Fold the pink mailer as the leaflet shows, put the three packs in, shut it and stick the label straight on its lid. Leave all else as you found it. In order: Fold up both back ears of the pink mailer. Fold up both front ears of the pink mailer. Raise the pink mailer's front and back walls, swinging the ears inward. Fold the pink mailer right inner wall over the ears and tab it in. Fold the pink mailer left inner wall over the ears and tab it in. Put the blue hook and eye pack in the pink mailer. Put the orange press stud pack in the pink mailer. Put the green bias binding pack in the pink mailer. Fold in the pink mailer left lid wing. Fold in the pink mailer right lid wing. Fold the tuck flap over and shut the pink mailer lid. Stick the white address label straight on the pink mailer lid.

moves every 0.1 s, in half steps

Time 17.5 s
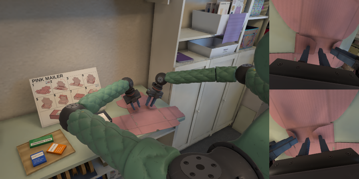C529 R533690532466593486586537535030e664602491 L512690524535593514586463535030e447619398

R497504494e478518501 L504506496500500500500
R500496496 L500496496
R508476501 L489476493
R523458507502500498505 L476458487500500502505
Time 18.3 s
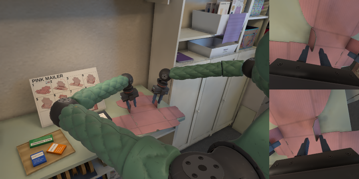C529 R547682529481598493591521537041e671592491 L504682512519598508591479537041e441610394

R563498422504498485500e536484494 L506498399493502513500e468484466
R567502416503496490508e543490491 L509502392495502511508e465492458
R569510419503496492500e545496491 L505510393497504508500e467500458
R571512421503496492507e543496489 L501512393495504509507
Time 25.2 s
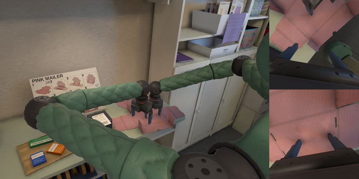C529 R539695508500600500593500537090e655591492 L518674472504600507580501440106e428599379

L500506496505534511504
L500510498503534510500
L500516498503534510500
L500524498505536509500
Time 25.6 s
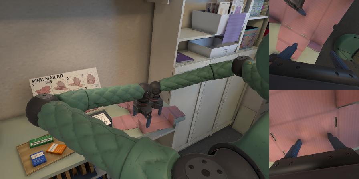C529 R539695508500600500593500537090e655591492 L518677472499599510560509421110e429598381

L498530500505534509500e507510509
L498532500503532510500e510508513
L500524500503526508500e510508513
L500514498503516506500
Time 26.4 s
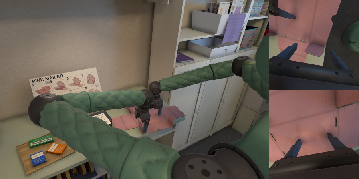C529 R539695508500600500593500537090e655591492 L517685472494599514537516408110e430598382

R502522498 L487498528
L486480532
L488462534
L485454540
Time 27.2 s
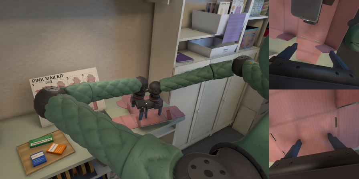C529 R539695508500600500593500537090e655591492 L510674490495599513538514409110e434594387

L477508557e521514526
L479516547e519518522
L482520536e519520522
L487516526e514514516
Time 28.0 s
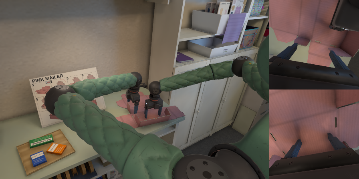C529 R539695508500600500593500537090e655592492 L502675507496599512538513409110e440595395

L473490562477500493500
L478506553473500489500
L484522536473500489500e565530557
L492532517479500490500e556532548
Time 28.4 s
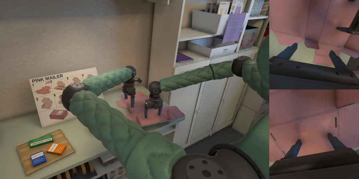C529 R539695508500600500593500537090e655592492 L498676518503600492538491408110e451599406

L498536500483500492500
L501534492487500495500
L501524494492500497500
L500510498
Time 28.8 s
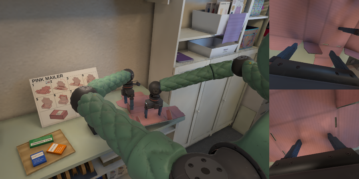C529 R539695508500600500593500537090e655591492 L498684519508598481538480410110e456604410

hold
hold
hold
L506498483
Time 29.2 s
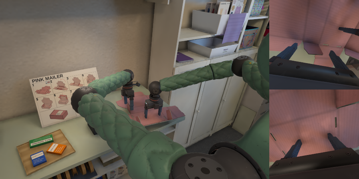C529 R539695508500600500593500537090e655591492 L498684518508598481538479410110e457605410

L513496470
L512480464
L512460466e484482488
L515454460e482478488
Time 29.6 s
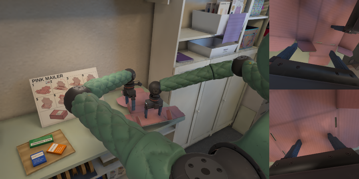C529 R539695508500600500593500537090e655591492 L501679511508598482538480410110e451602406

L520460449e480486484
L525472441e477496479
L527484436e477500477
L525498437e482506482
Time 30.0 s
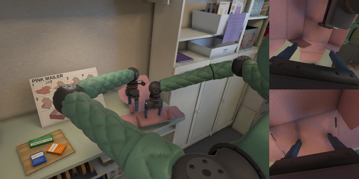C529 R539695508500600500593500537090e655591492 L506673499507598483538481409110e444597399

L523508441
L520516449
L517522460
L512524468504500502500
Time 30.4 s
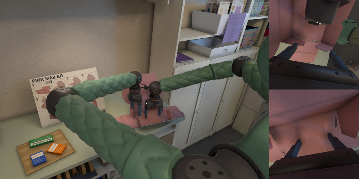C529 R539695508500600500593500537090e655592492 L510675490507598484538483409110e440598394

L509524475513500505500
L503518492
L495510509498500498490
L492508519
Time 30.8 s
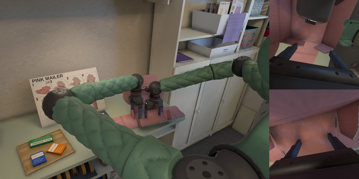C529 R539695508500600500593500537090e655592492 L510676490505599490539489408109e438599392

L490512519494500499475e518510520
L492518517496500500500e518508520
L494518515504500502484
L492520515511502505500
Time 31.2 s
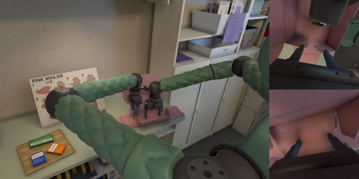C529 R539695508500600500593500537090e655592492 L508677493504600492539491408067e439598394

L493518513515502506485
L497518508510500503500
L498512502504500502500
hold
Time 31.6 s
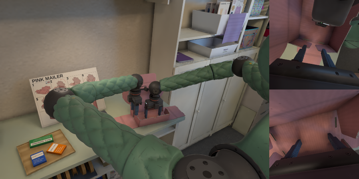C529 R539695508500600500593500537090e655592492 L507678495501600498539498408051e438598393

hold
R502518498 L500518498
R502510498500500500490 L500522498500500498485
R502488498e494496501 L500526498498500498500
R502460500500500500470e502482500 L500530498498500500472
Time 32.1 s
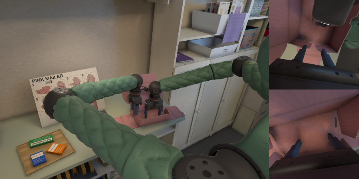C529 R539694508500600500593500537086e655591492 L507678495501600498539498408049e438598393

R506422501e510466499 L500530498
R519404504500498502500e526460497
R548428516500496502500e550474494
R580462531498494504500e573492491
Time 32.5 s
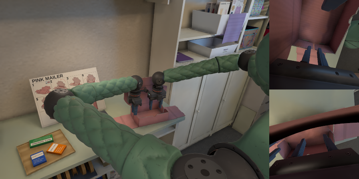C529 R544678510499600500592501539060e664582491 L507680495501600498539498408022e438599393

R597488537496494504500e581512490
R601498540496496504500e585512486
R599512539498496504500e573520485
R593522535e567524484
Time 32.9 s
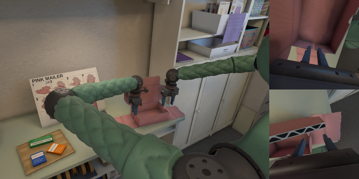C529 R565678519495600498590505542060e684583488 L507680495501600498539498408022e438599393

R584532532500498500500e553522486
R574542528
R555538522
R542534517
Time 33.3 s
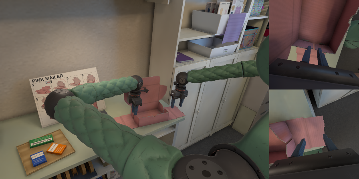C529 R582686526495600498590506543060e696587484 L507680495501600498539498408022e438599393

R525532509
R510524503
R502512498
hold
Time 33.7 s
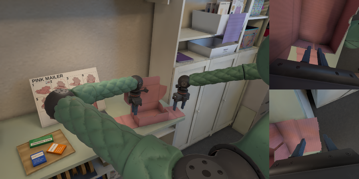C529 R585692527495600498590505543060e698590484 L507680495501600498539498408022e438599393

hold
hold
R496510496
R491520495
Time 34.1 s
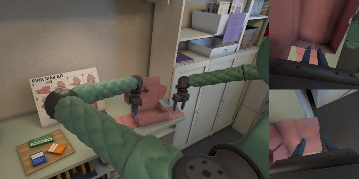C529 R585694527495600498590505543060e697591484 L507680495501600498539498408022e438599393

R491516495
R491504495
R491500495
R489500493
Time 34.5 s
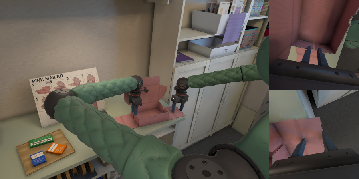C529 R583695526495600498590505543060e696592485 L507680495501600498539498408022e438599393

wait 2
R496500496
hold
R496498496502500502500
R493496495513502507500
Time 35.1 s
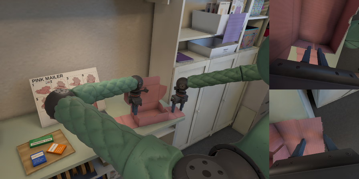C529 R583695526495600498590505543060e695592485 L507680495501600498539498408022e438599393

R491492495526506513500
R492492497532508516500e523498491
R492492497532510516500
R492486497523516521500
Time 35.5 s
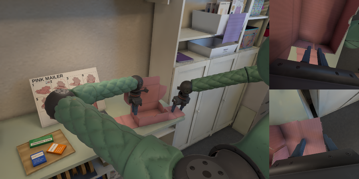C529 R582694527486597521592505538061e702591482 L508680495501600498538498408022e438600393

R492478497511518529500
R490458497500512536500
R485438494492504537500
R474426487486498536500e532498484
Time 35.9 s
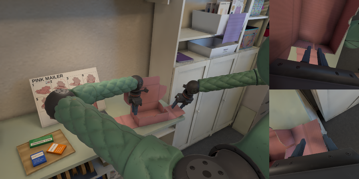C529 R581686527466591525592526530061e713593477 L508680495501600498538498408022e438600393

R462418482484498536500e519496490 L498514496
R449416478482494532500e508500497
R440420473479490529500e491506507
R432432470478484521500e470506518
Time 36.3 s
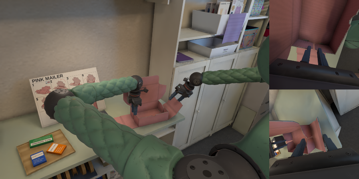C529 R571669522445583511582550529060e717592475 L507680495501600498539498408023e438599392

R440452471481480512484
R493492493489486505500
R550528516496496502468
R584542530502502502500e543528475
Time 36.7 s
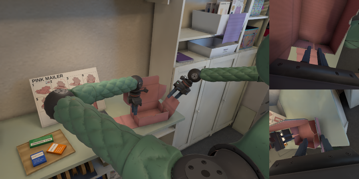C529 R569667521440580498576557531034e717594475 L507680495501600498539498408022e438599393

R593542533504504502483e549524470
R595530533508506503500e552516466
R592526529513508505495e556512461
R573534522511508505500
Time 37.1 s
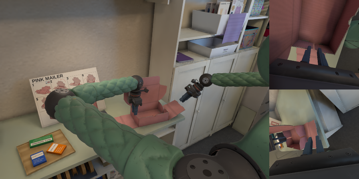C529 R591675529438578505576557531012e731597466 L508680495501600498539498408022e438599393

R546552513506506503500
R521556508
R504548502502500500500
R498526496
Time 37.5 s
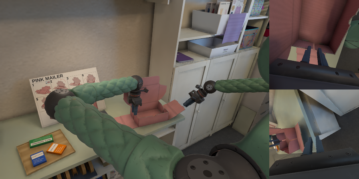C529 R597687531437577509575558531012e733602464 L507680495501600498539498408022e438599393

hold
hold
hold
hold
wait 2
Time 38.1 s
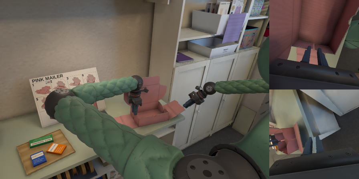C529 R597688531437577509575558531012e733602464 L508680495501600498538498408022e438599393

R498496498
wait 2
R498498498
hold
R483498492
R455502479e465502526
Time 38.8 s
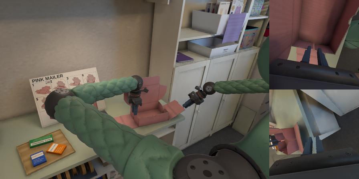C529 R595688531437577509575558531012e732602464 L508680495501600498538498408022e438599393

R445490474500500500518
R457464481
R468444484498498498533
R466436484496496496500
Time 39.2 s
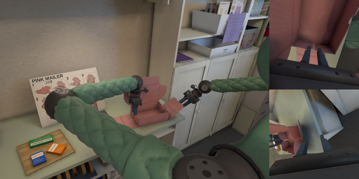C529 R586682527437578508576558531045e728600468 L507680495501600498538498408023e438599393

R459442481494496497514e465486524
R451456478492494497500e461488527
R438466473492494497507e446490535
R428474468492494497500e438494538
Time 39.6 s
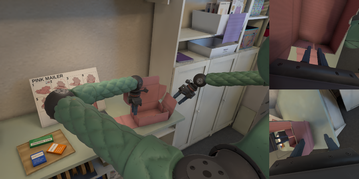C529 R575672522439579501576557531066e721596473 L507680495501600498539498408022e438600393

R419484465494494497500e428500541
R417496463e426502539
R430512468
R443526475502500498500
